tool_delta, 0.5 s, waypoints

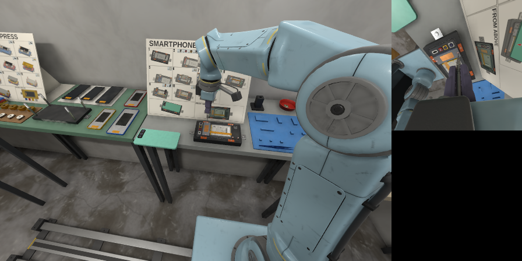R 44 326 423, 0 100 1, 33 -1 94, 7. Base. Head 8 46. Camera 426, 0 72 70, 100 0 0

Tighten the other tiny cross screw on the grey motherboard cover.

R503501506499500617494 B500499500
